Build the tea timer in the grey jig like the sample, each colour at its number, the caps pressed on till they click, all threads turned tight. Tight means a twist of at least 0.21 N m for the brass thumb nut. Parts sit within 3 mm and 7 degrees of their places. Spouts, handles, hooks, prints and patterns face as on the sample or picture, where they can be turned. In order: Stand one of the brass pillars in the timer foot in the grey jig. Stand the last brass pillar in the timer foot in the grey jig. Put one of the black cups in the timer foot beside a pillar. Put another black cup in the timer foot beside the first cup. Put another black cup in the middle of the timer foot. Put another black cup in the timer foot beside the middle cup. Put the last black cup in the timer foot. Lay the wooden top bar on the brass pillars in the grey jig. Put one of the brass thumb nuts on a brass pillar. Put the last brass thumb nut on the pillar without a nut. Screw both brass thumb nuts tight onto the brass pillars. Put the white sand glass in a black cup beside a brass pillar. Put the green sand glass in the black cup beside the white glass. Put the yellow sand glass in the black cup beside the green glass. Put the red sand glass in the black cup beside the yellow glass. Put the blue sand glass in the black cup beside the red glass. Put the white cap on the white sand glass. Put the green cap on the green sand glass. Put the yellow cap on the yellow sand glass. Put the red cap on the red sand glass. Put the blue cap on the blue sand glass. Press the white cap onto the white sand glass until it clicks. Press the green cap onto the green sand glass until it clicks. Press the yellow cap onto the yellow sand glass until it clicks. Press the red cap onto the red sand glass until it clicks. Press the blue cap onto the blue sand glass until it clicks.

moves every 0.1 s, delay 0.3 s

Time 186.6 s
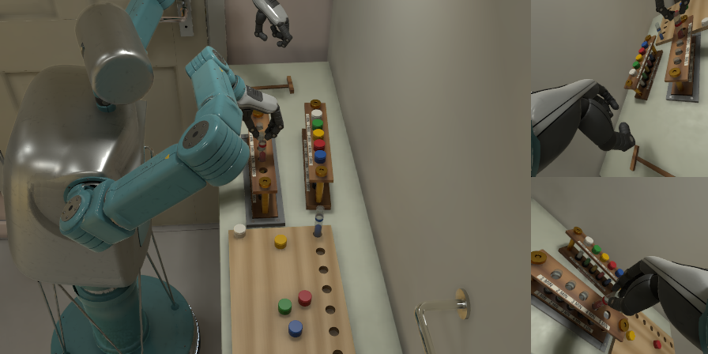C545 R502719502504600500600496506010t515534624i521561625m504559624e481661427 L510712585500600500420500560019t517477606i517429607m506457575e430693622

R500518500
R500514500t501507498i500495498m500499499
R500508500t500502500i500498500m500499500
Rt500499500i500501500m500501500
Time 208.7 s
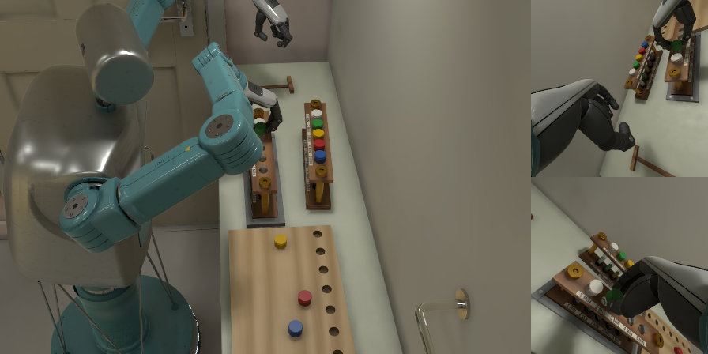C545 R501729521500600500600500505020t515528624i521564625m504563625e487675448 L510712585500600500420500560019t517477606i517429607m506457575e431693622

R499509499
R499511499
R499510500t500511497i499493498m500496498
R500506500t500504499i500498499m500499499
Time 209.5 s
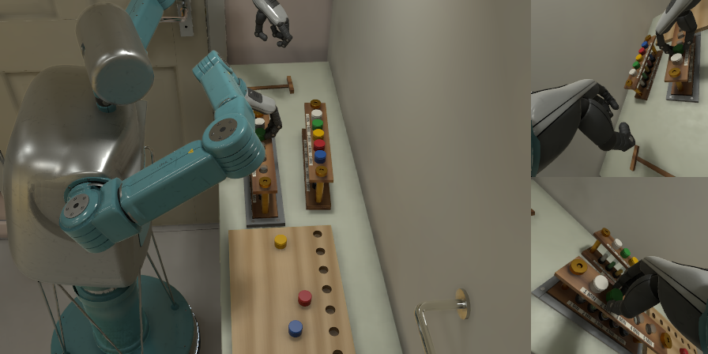C545 R501733521500600500600500505021t515528624i521565625m504564625e488678448 L510712585500600500420500560019t517477606i517429607m506457575e431693622

Rt500495500i500505500m500506500
Rt500496500
Ri500503500
hold
hold
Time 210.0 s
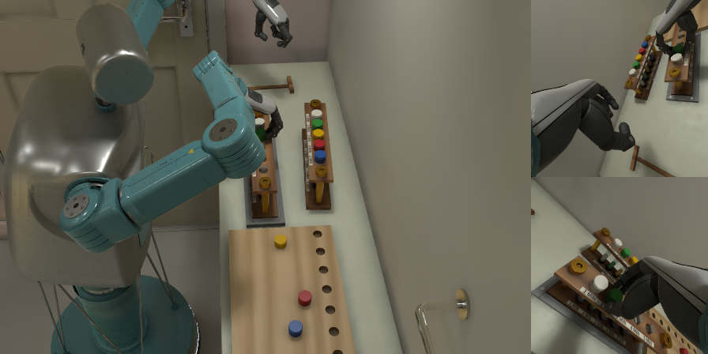C545 R501733521500600500600500505028t515525624i521568625m504568625e488678448 L510712585500600500420500560019t517477606i517429607m506457575e431693622

hold
R501487497t500499500i500502500m500502500
R502476491
R504477475
R506485459e503492459
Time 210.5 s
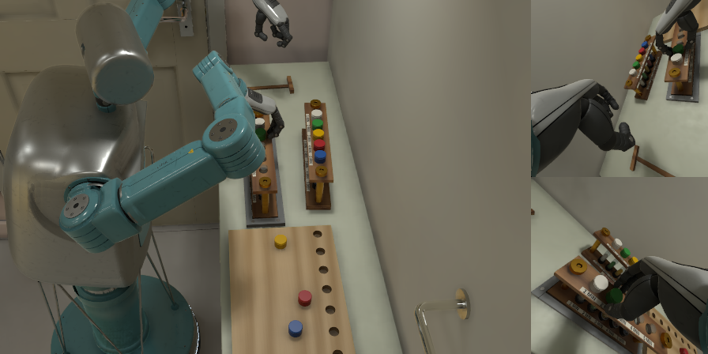C545 R501733521500600500600500505034t515522624i521571625m504571625e488678448 L510712585500600500420500560019t517477606i517429607m506457575e431693622

R509491450e502493448
R509493449
R508496450
R508498450
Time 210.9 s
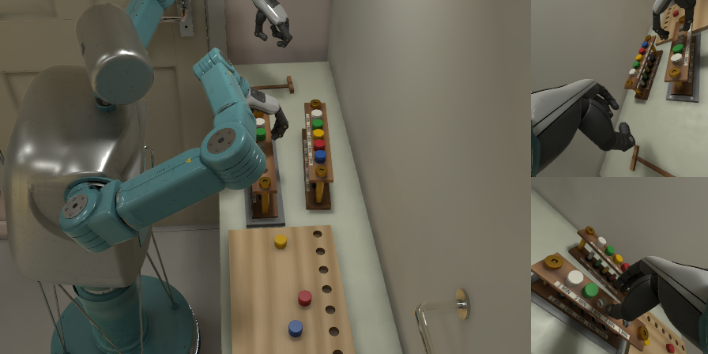C545 R503724508500600500600500505036t515521624i521573625m504573625e489674437 L510712585500600500420500560019t517477606i517429607m506457575e431693622

R509503450
R509507450
R508514452e487514450
R508520454500499500500
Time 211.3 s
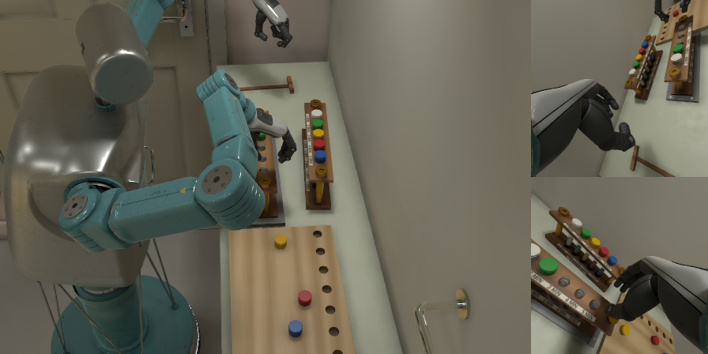C545 R507723487501600501600499506036t515521624i521573625m504573625e488674415 L510712585500600500420500560019t517477606i517429607m506457575e430693622

R508525457
R507529461
R505533470
R503536481
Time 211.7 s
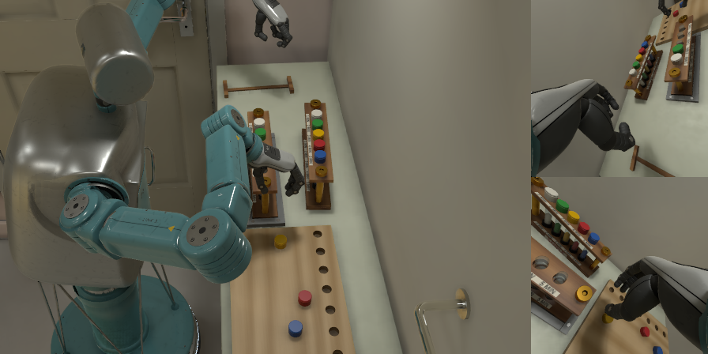C545 R510730467501600501600499506036t515521624i521573625m504573625e482681393 L510712585500600500420500560019t517477606i517429607m506457575e431693622

R501534490e498517493
R501528496e501512499
R500516499e501506499
hold
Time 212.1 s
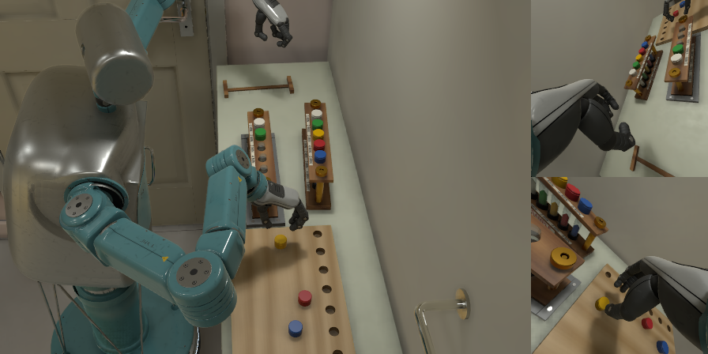C545 R512744455500600501600500506036t515521624i521573625m504573625e477692381 L510712585500600500420500560019t517477606i517429607m506457575e431693622

R500500500
hold
hold
hold
R501506500499500500500
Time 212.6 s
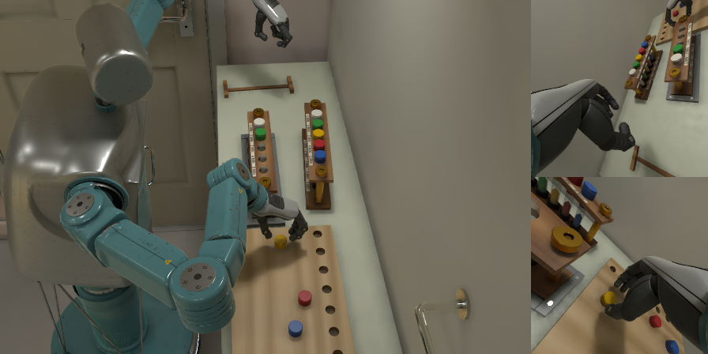C545 R512750455501600501600499506036t515521624i521573625m504573625e477695380 L510712585500600500420500560019t517477606i517429607m506457575e431693622

R501512501t500503500i500498500m501497500
R501514501t500505500i500492500m501492500
R500512500500500501500i500489500m500490500
R500508500t500504500i500495500m500495500
R500503500t500504500i500496500m500496500
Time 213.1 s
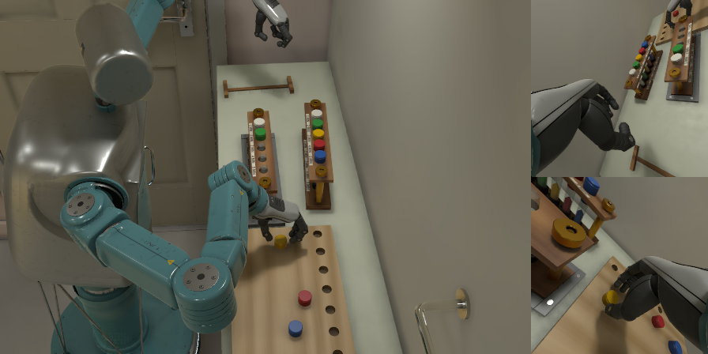C545 R512753455501600500600500506034t515523624i521572625m504571625e478696381 L510712585500600500420500560019t517477606i517429607m506457575e431693622

Rt501502500m500500499
Rt501508498i499494498m500498499
Rt501513496i499491497m500496498
R500498500t501514496i499490497
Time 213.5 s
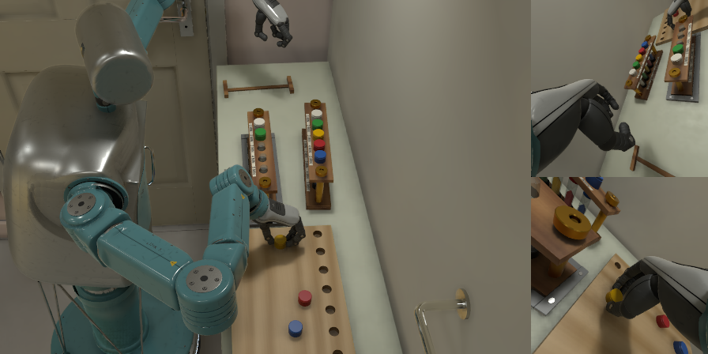C545 R512755455500600500600500506023t515526624i521565626m504564625e479698381 L510712585500600500420500560019t517477606i517429607m506457575e431693622

R500486500t501515496i500490497m500494499
R500471502t501514496
R499460508e500476508
R497455515i499490497
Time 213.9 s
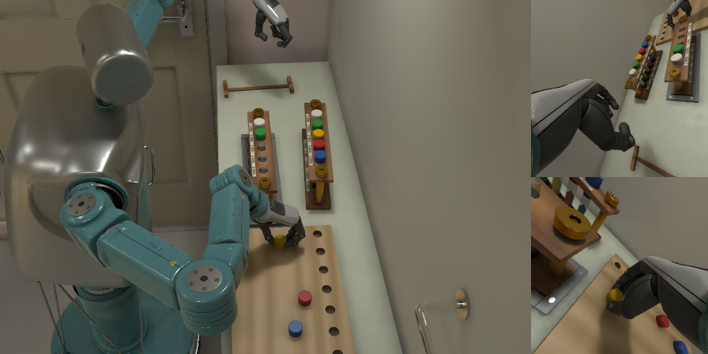C545 R512755455500600500600501506021t515528624i521564625m504564625e479698381 L510712585500600500420500560019t517477606i517429607m506457575e431693622

R495457525
R494463533
R493470540
R492476545e514477544
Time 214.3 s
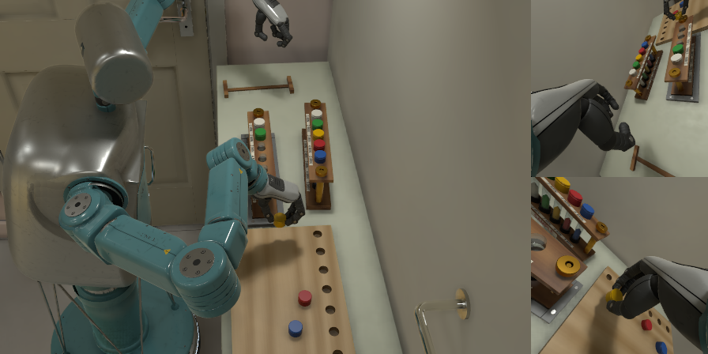C545 R511738459500600500600500506020t515528624i521564625m504563625e479689383 L510712585500600500420500560019t517477606i517429607m506457575e430693622

R491484548e512479549
R491492549e511485551
R491497550e509490553
R490499551e506493554
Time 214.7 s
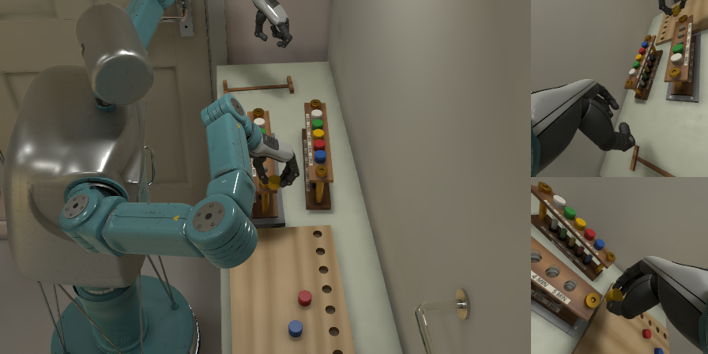C545 R508726477500600500600500506020t515528624i521564625m504563625e485679399 L510712585500600500420500560019t517477606i517429607m506457575e431693622

R490501551e503496553
R491502548e499496548
R493508534e499501535
R496513520e501506522
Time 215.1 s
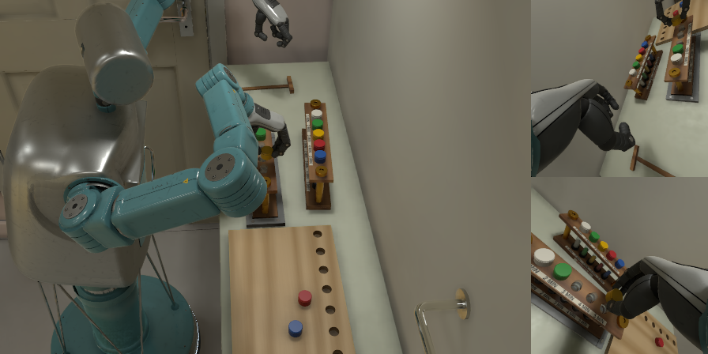C545 R504724498499600499600501506020t515528624i521564625m504563625e489674421 L510712585500600500420500560019t517477606i517429607m506457575e431693622

R499511508
hold
hold
hold
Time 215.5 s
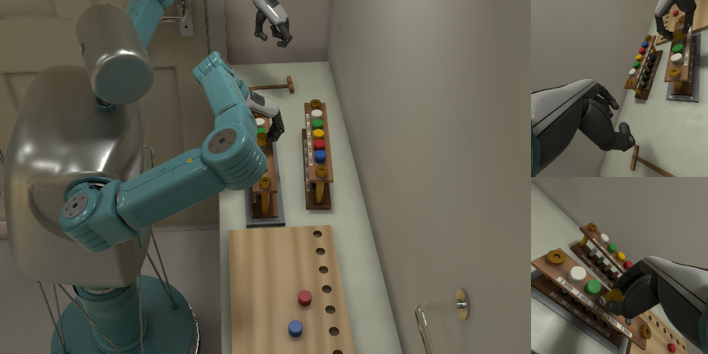C545 R502728511499600499600501506020t515528624i521564625m504563625e489674437 L510712585500600500420500560019t517477606i517429607m506457575e431693622

R500500500
R500501500
R499504501500500499500
R499508501t500514496m501495497
R500510501
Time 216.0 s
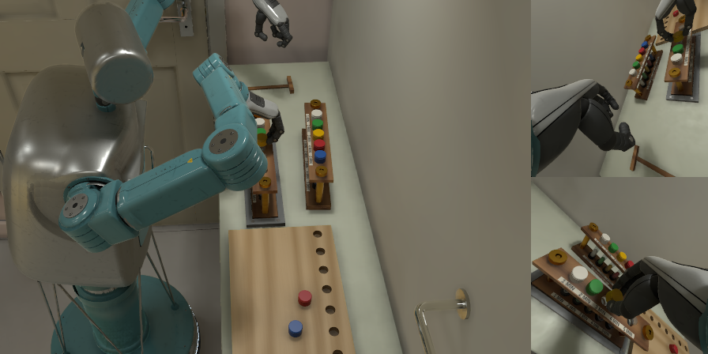C545 R502728511500600500600500506020t515528624i521564625m504563625e489675438 L510712585500600500420500560019t517477606i517429607m506457575e430693622

R500510500t500510497i500492498m500496498
R500507500t500504499i500498499m500498500
Rt501500500i500501500m499500501
Rt501499500i500502500m500501501
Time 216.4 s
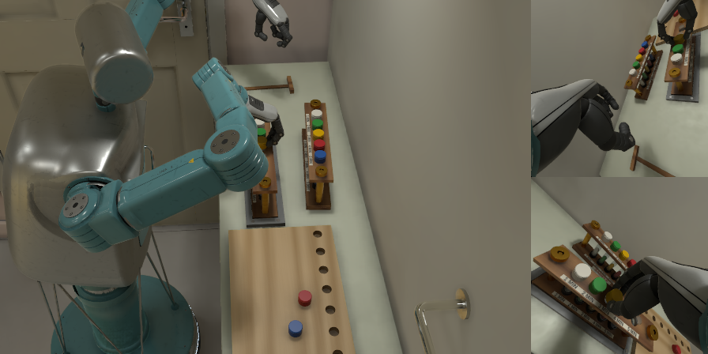C545 R502732512501600500600500506020t515528624i521563625m504563625e490676438 L510712585500600500420500560019t517477606i517429607m506457575e430693622

Rt500498500i500502500m500502500
Rt500498500i500502500m500503500
Rt500496500i500505500m500506500
Rm500506500
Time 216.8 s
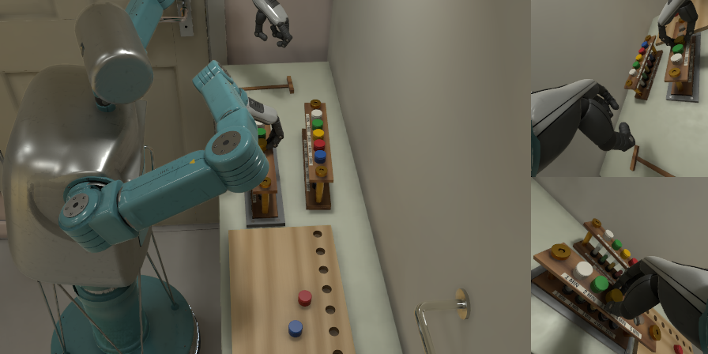C545 R502733512500600500600500506024t515526624i521565625m504564626e490677438 L510712585500600500420500560019t517477606i517429607m506457575e430693622

Rt500498500i500504500
hold
hold
hold
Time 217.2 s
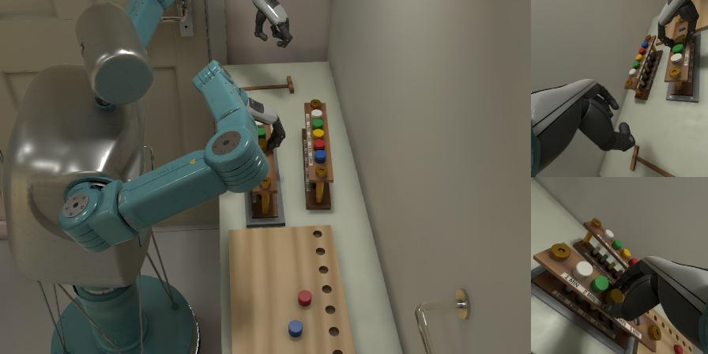C545 R502733512500600500600500506033t515522624i521570625m504570626e490677438 L510712585500600500420500560019t517477606i517429607m506457575e430693622

hold
R501487495t500499500i500502500m500502499
R503475487
R507478470m500501500
R511489455e498495453
R513495447500501500500
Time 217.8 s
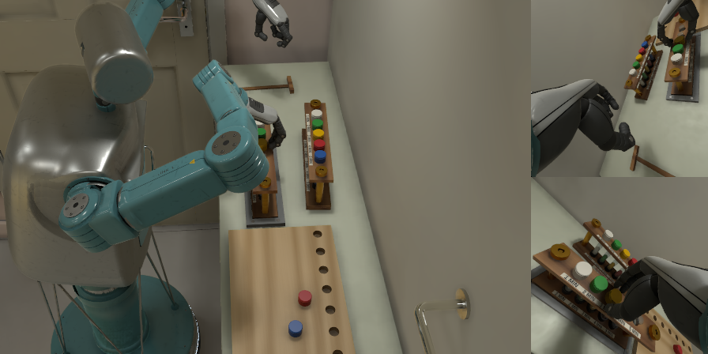C545 R502731511500600500600500506034t515522624i521571625m504572625e490676438 L510712585500600500420500560019t517477606i517429607m506457575e430693622

R513496446
R512498446500500500500
R513500446
R513504446
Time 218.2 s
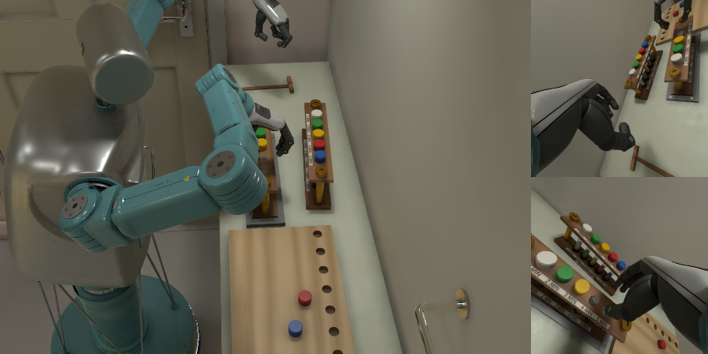C545 R506725494501600500600499506036t515521624i521573625m504573625e489674420 L510712585500600500420500560019t517477606i517429607m506457575e431693622

R513507447e479515448
R512511448e476517452
R512514448e473520454
R512518449
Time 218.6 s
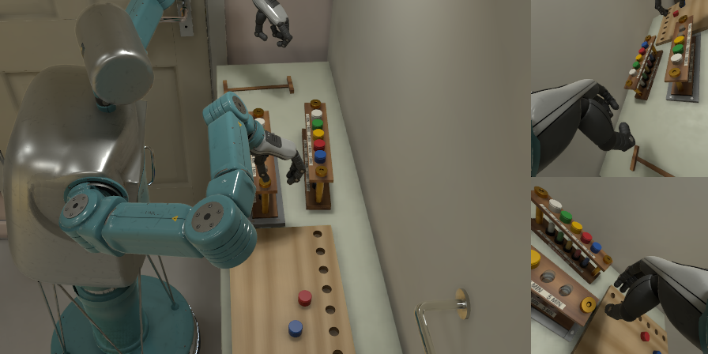C545 R511725471501600501600499506036t515521624i521573625m504573625e483680396 L510712585500600500420500560019t517477606i517429607m506457575e430693622

R512520451
R512522452
R512524451
R512524451
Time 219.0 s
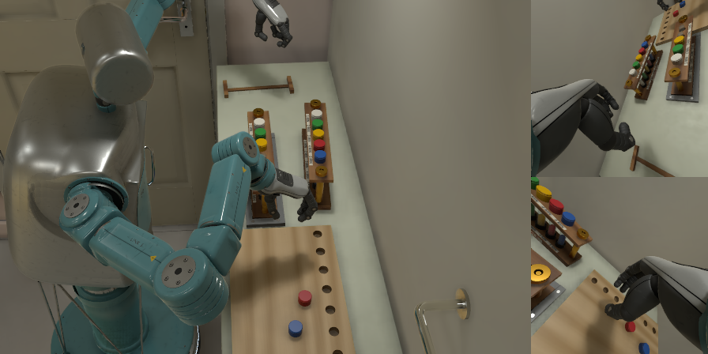C545 R516731449501600500600499506036t515521624i521573625m504573625e472688376 L510712585500600500420500560019t517477606i517429607m506457575e431693622

R511524454
R508524466
R505523479
R503514490
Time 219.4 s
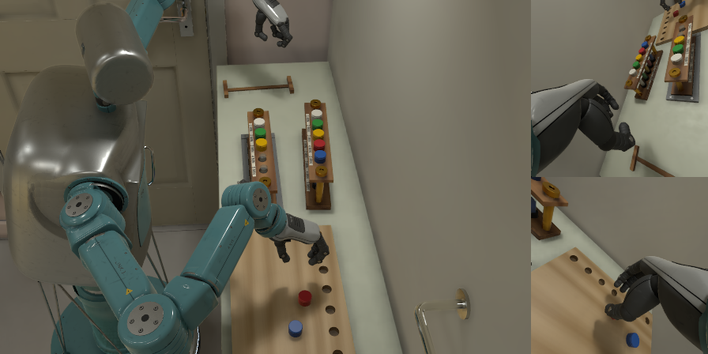C545 R521740428501600500600499506036t515521624i521573625m504573625e458699364 L510712585500600500420500560019t517477606i517429607m506457575e430693622

hold
R500500500
hold
hold
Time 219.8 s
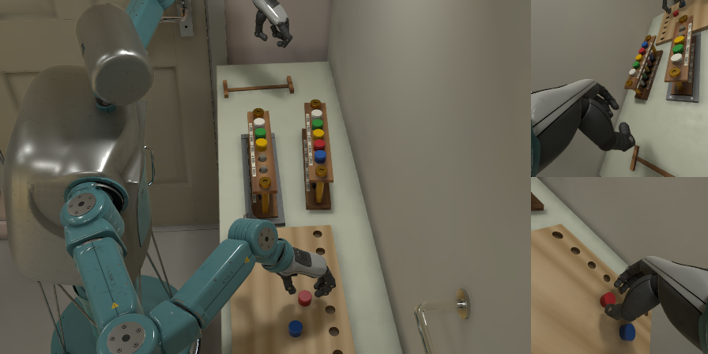C545 R523749418501600500600499506036t515521624i521573625m504573625e451704360 L510712585500600500420500560019t517477606i517429607m506457575e431693622

R500506501
R500512501500500501500t500502500i500498500m500497500
R500515500t500508500i500492500m500491500e502500501
R500514500t500501500i500499500m500499500
R500508500t501506499i500496499m500499499
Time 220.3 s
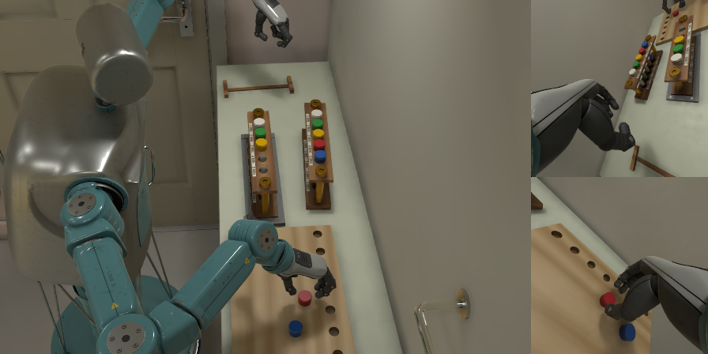C545 R523750418501600500600499506036t515521624i521573625m504573625e451704360 L510712585500600500420500560019t517477606i517429607m506457575e431693622

Rt500501500i500497500m500496500
Rt500503500m500495500
hold
Rt500499500i500498500m500499500
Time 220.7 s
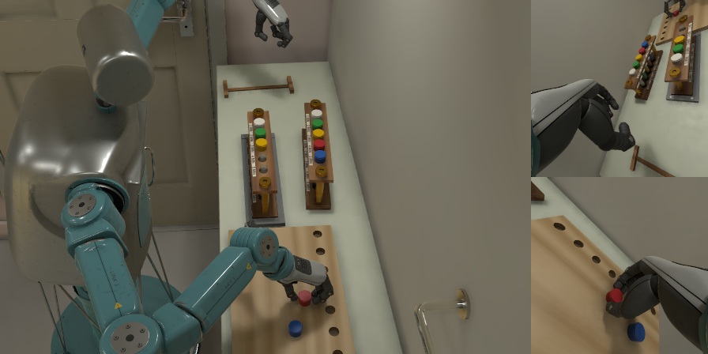C545 R523755418500600500600500506029t515525624i521569625m504569625e451704360 L510712585500600500420500560019t517477606i517429607m506457575e431693622

R500498501t500505499i499497499m500498499
R499487504t501511497i499493498m501496498
R498475510t501515496i499492497m501495498
R494471523t501509498i500495499m500497499
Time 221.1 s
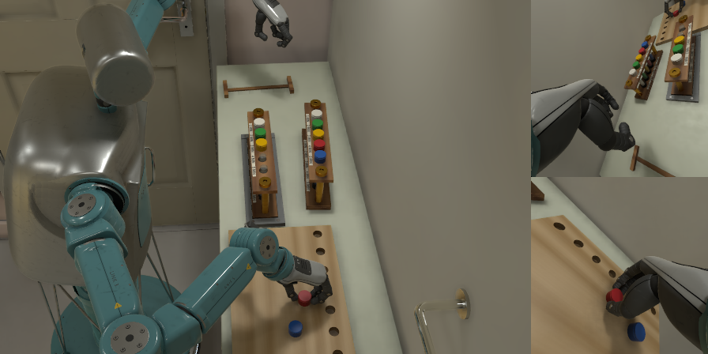C545 R523755418500600500600500506024t515527624i521566625m504565625e451704360 L510712585500600500420500560019t517477606i517429607m506457575e431693622

R491472536i500495499
R489474543
R489474544t500510498i500493498m500496499
R489475543t500512497i500492498m501495499e529475526
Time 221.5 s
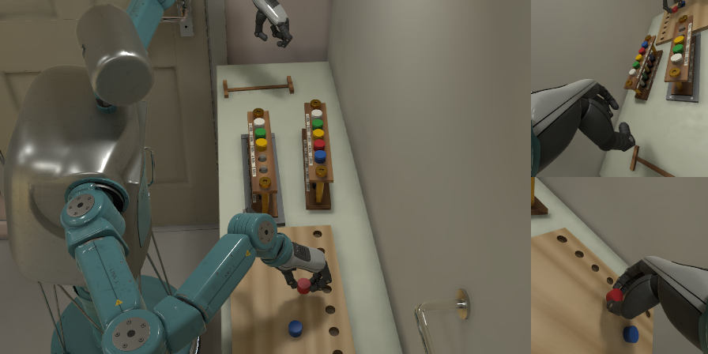C545 R522747423500600500600500506021t515528624i521565625m504564625e454702362 L510712585500600500420500560019t517477606i517429607m506457575e431693622

R489476544t501513496i500491497m501495498
R488478545
R488482546t501514496i499491497m500494498
R488485547
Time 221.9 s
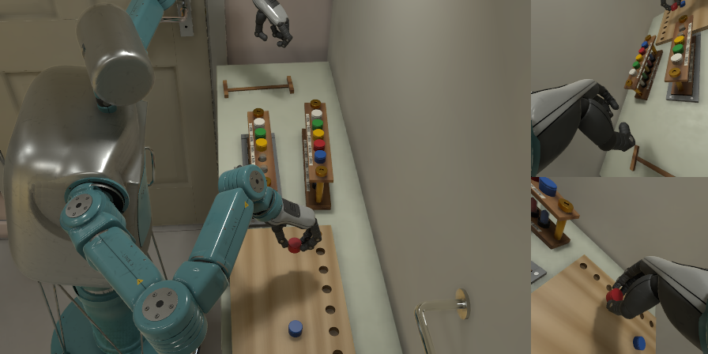C545 R518736441500600500600500506021t515528624i521565625m504564625e467693371 L510712585500600500420500560019t517477606i517429607m506457575e431693622

R487487548e522478543
R487489549e519478548
R488493549
R488496550
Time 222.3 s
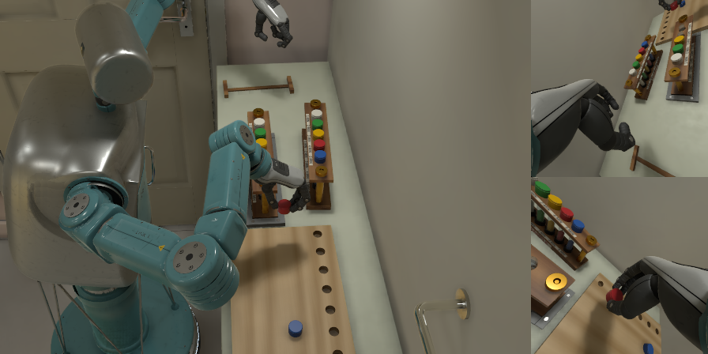C545 R513728461500600500600500506020t515528624i521564625m504564625e479684386 L510712585500600500420499560019t517477606i517429607m506457575e430693622

R487499550
R487500550
R488502547e504493549
R491508534e502498537
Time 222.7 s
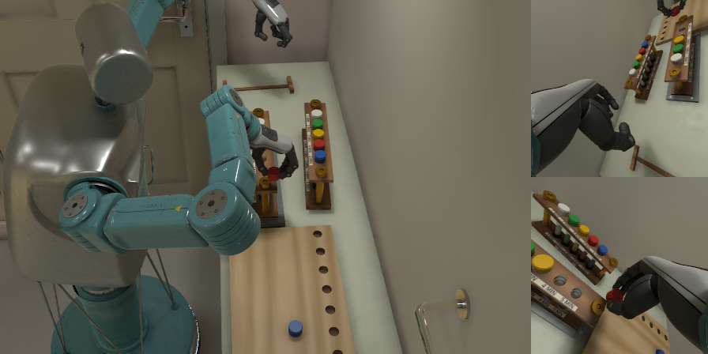C545 R508725482500600500600500506020t515528624i521564625m504564625e487677407 L510712585500600500420500560019t517477606i517429607m506457575e430692622

R494513520e502502520
R498510508
R500504502t500510498i500494499m501496499
hold
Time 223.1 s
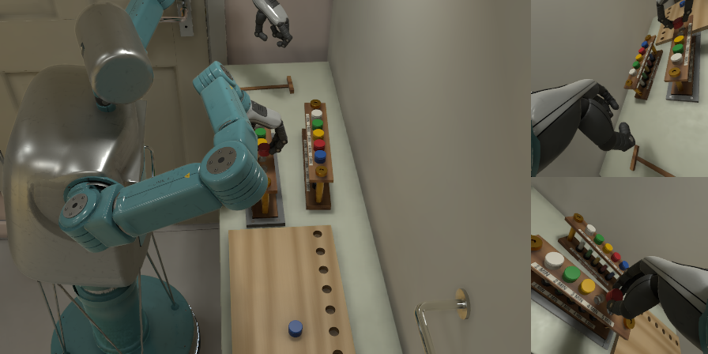C545 R503726501500600499600500506020t515528624i521564625m504564625e489674427 L510712585500600500420500560019t517477606i517429607m506457575e431693622

hold
hold
R500504499
R499509498
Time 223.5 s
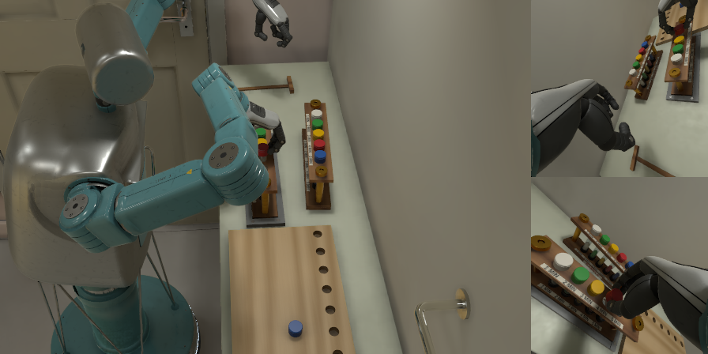C545 R502729503500600500600500506021t515528624i522564625m504564626e490675429 L510712585500600500420500560019t517477606i517429607m506457575e431693622

R499511498
R500510499t500508499i499496499m500496499
R500506500t500503500i500499500m500499500
R500503500t500499500i500501500m500501500
